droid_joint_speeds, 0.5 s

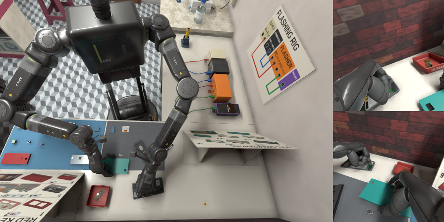R joints 53 50 -75 110 24 -54 102, 507 -149 14, 18 47 -87, 94 -33 1, 46, tips 16 4 124, 15 87 125, 6 43 73, -10 40 65, -22 39 58. L joints 80 11 -109 58 44 -9 78, 643 -65 20, 14 -48 -87, -90 30 -31, 0, tips 21 -44 80, 17 -48 124, 6 -43 74, -10 -41 67, -22 -38 60. Torso joints 319. Base. Camera 632 16 825, -38 21 -90, 31 95 9

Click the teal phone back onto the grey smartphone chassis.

[0.03, 0.01, 0.02, 0.04, 0.05, -0.04, -0.02, 0.68, 0.001, 0.006, -0.001, 0.000, -0.006, -0.002, 0.000, 0.000, -0.008, 0.000, 0.000, -0.007, 0.000, 0.002, -0.005, 0.00, 0.00, 0.00, 0.00, 0.00, 0.00, 0.00, 1.00, 0.000, 0.000, 0.000, 0.000, 0.000, 0.000, 0.000, 0.000, 0.000, 0.000, 0.000, 0.000, 0.000, 0.000, 0.000, 0.000, 0.000, 0.000, 0.000]
